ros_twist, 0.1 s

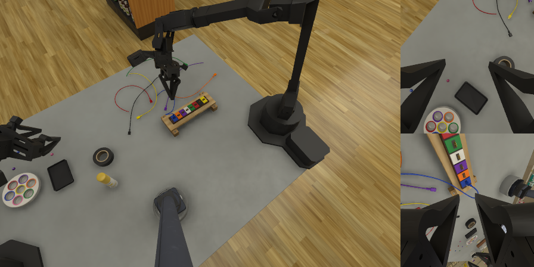R 287 -164 115, -46 30 -83, -85 12 52, 23. L 336 207 128, 35 -44 -83, -80 -59 -2, 66. Camera -107 -33 647, 38 -24 -90, -53 -85 0

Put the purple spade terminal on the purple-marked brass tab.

right_twist: {linear: {x: 0.021, y: -0.015, z: -0.009}, angular: {x: -0.62, y: 0.56, z: -1.91}}
right_gripper: {position: 0.023}
left_twist: {linear: {x: 0.000, y: 0.000, z: 0.000}, angular: {x: 0.00, y: 0.00, z: 0.00}}
left_gripper: {position: 0.066}
